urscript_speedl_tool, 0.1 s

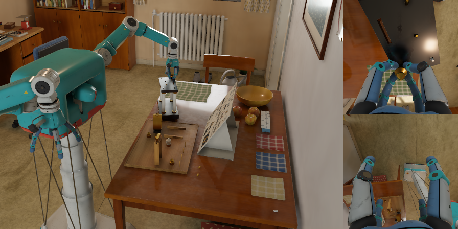R -362 638 959, -1 100 0, -45 -1 89, 126, tips 0 -73 123, 72 0 123, 0 72 123, -72 0 123. L 17 884 2119, -1 100 0, -86 -1 -50, 19, tips 0 16 122, 16 0 122, 0 -16 122, -16 0 122. Base. Camera 1847, 1 48 88, 100 -2 0

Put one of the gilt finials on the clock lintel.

speedl(in_tool([0.000, 0.000, 0.000, 0.00, 0.00, 0.00]), a=5) # right
rq_move(0) # right
set_thumb([0.000, 0.000, 0.000]) # right
set_index([0.000, 0.000, 0.000]) # right
set_middle([0.000, 0.000, 0.000]) # right
set_ring([0.000, 0.000, 0.000]) # right
speedl(in_tool([0.000, 0.000, 0.000, 0.00, 0.00, 0.00]), a=5) # left
rq_move(247) # left
set_thumb([0.000, 0.000, 0.000]) # left
set_index([0.000, 0.000, 0.000]) # left
set_middle([0.000, 0.000, 0.000]) # left
set_ring([0.000, 0.000, 0.000]) # left
set_base([0.000, 0.000, 0.00])
